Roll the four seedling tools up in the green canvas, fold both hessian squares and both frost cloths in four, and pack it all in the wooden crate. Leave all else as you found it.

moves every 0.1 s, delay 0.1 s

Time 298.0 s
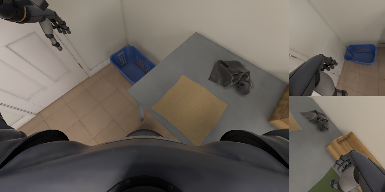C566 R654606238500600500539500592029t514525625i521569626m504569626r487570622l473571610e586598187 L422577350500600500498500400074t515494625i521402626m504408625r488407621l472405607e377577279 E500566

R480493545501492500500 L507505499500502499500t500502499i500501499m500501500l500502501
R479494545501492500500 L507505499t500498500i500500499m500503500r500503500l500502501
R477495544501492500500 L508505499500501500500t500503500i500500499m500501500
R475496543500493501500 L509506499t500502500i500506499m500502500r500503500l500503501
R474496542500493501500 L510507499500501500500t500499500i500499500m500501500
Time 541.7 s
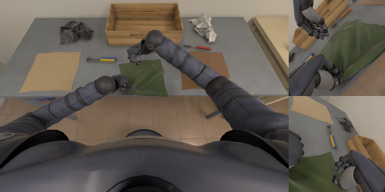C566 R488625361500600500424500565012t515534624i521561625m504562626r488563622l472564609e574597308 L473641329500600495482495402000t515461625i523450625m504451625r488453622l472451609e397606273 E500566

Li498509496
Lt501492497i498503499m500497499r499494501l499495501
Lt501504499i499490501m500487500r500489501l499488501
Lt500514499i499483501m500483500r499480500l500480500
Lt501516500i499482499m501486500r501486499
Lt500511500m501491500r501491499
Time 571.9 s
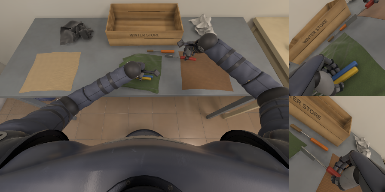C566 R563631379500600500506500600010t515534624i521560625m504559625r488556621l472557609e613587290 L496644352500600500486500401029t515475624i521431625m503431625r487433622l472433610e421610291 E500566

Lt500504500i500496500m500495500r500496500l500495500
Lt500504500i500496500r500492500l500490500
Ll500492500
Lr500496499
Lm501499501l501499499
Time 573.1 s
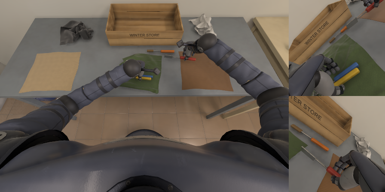C566 R562631378499600501506499600010t515534624i521560625m504559625r488556621l472557609e612588291 L496638352500600500486500401040t514480624i521426625m504426626r487425621l473423609e421608292 E500566

R467499489500501499500e487506509 L473481496500502500500e474489499
R456499487500502499500e480509513 L461486494500503500500
R452499486500503500500e475512514 L455490493500504500500
R452500485499503500500e472513514 L455494492499504500500
R453501485499502500500e469512514 L457496492499503500500
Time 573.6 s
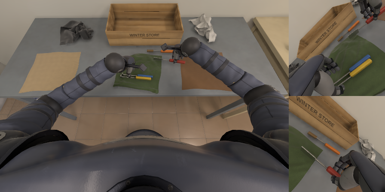C566 R541631371500600500510500600010t515534624i521560625m504559625r488556621l472557609e601594297 L478629349500600500480500402040t514480624i521426625m504426626r487425621l473423609e401602286 E500566

R453501485499502500500e467511513 L460498491500503500500
R453503486497502500500e464510513 L461500490500503500500
R454506486496502500500e462509513 L462501488500503500500
R458506487495501500500e464507510 L466502488500503500500
R463506489495501500500e467505508 L472502488500503500500
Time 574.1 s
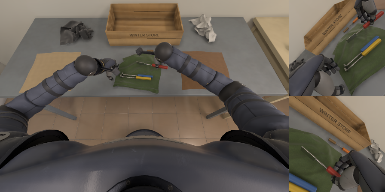C566 R515633363500600495513505599010t515534624i521560625m504559625r488556621l472557609e581599304 L456629343500600501475501403040t514480624i521426625m504426626r487425621l473423609e382591272 E500566

R471506491496501500500e474503506 L479502490
R480505493497500500500 L486502493
R490502497 L492501497
L498500499500501500500
hold
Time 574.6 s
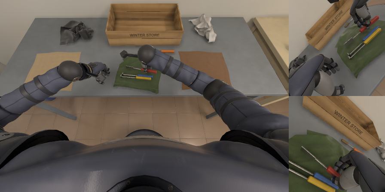C566 R503636359500599490514510598010t515534624i521560625m504559625r488556621l472557609e572600306 L447630339500600501472501404040t514480624i521426625m504426626r487425621l473423609e376585266 E500566

hold
R499505499498497501500 L500500500
R497511499496495501500
R497513500496494501500
R496512500496494501500
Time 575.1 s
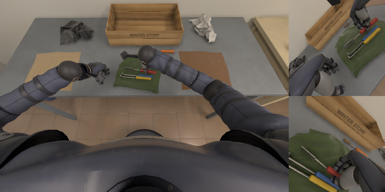C566 R502639359500599486509514599010t515534624i521560625m504559625r488556621l472557609e572601305 L447630339500600500472500404040t514480624i521426625m504426626r487425621l473423609e376585266 E500566

R498507499497496501500
hold
hold
hold
Rt500509497i499495499r500497499
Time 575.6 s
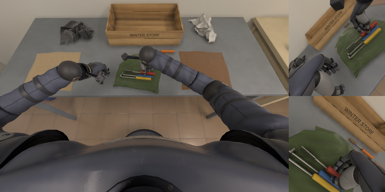C566 R501641358499598482504518598010t514534624i521560625m504559625r488556621l472557609e572601305 L447630339500600500472501404040t514480624i521426625m504426626r487425621l473423609e376585266 E500566

Rt500503499i500498499m500499499r500499500
Rt500499500i500501500m500501500r500501500l500501500
Rt500498500i500502500m500503500r500503500l500503500
Rt500497500i500503500m500504500r500504500l500504500
Rt500496500i500504500m500504500r500504500l500505500
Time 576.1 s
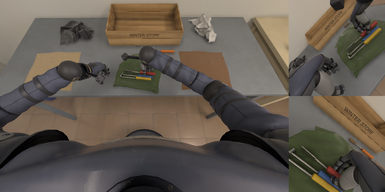C566 R501641358499598483504517598014t515532624i521562626m504561625r487558621l472559609e572601305 L447630339500600500472500404040t514480624i521426625m504426626r487425621l473423609e376585266 E500566

Rt500495500i500504500m500504500r500507500l500508500
Rt500496500m500503501r500506500l500507500
Rt500498500
Rr500502500
Rm500501500
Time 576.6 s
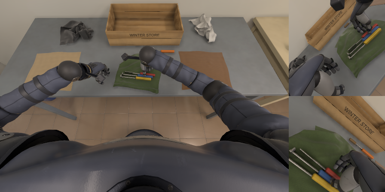C566 R501641358499598483504517598024t515527624i521566626m504566625r487567621l472569609e572601305 L447630339500600500472500404040t514480624i521426625m504426626r487425621l473423609e376585266 E500566

Rt500501500
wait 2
R501491501502500500500
R502482502504500500500
R507480507506500499500
R513482512507499499500
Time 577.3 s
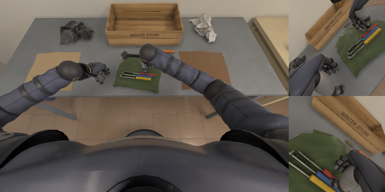C566 R503635360500599488504512599024t515527624i521566626m504567625r487567621l472569609e574599306 L447630339500600500472500404040t514480624i521426625m504426626r487425621l473423609e376585266 E500566

R520487521508499500500
R527491529508499500500
R529494533508498500500e522490500
R529496534508498500500e520490500
R528498533507499500500e517492499
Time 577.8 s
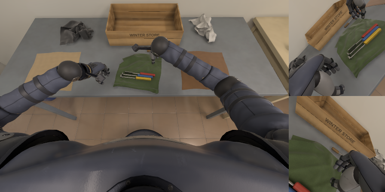C566 R515630374500600502501498600024t515527624i521566626m504567625r487567621l472569609e582596306 L447630339500600500472500404040t514480624i521426625m504426626r487425621l473423609e376585266 E500566

R528500534507499500500
R527504534508498500500
R526507534508498500500
R524508532507499500500
R520509528506499500500
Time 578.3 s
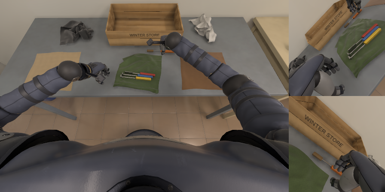C566 R531633396500599516498484599024t515528624i521566626m504567625r487567621l472569609e589592306 L447630339500600500472500404040t514480624i521426625m504426626r487425621l473423609e376585266 E500566

R514509521504499500500
R509507515503499500500
R504503508
hold
hold
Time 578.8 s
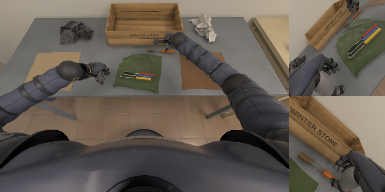C566 R536635403500598521497479598024t515528624i521566626m504567625r487567621l472569609e588592306 L447630339500600500472500404040t514480624i521426625m504426626r487425621l473423609e376585266 E500566

hold
R501508501
R502516503499499500500
R501519504
R501517504499499500500
R500510502
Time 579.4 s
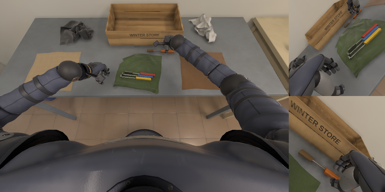C566 R536642405500598520496480598024t515528624i521566626m504567625r487567621l472569609e586593306 L447630339500600500472500404040t514480624i521426625m504426626r487425621l473423609e376585266 E500566

Re500497502
hold
hold
Rt500503500i500495500m500496500r500496500l500496500
Rt500504500m500495500l500495500
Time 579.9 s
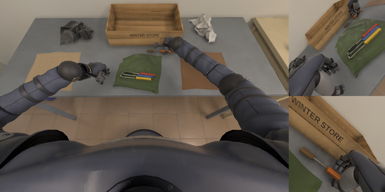C566 R536644405500598519495481598023t515528624i521566626m504566625r487567621l472568609e586593307 L447630339500600500472500404040t514480624i521426625m504426626r487425621l473423609e376585266 E500566

Rt500504500i500494500m500495500r500496500l500495500
Rt500504500i500496500m500495500r500496500l500496500
Ri500499500r500496500
Rt501504499i500496499m500499500r500494500l500495500
Rt501511496i500493497m501498498
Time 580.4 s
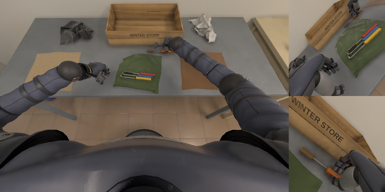C566 R536644405500598519495481598014t515532624i521561626m504560626r487560621l472561609e586593307 L447630339500600500472500404040t514480624i521426625m504426626r487425621l473423609e376585266 E500566

Rt502516494i499490496m501497497
Rm500497498
Ri499490497m500496499r501497499l500498500
hold
hold
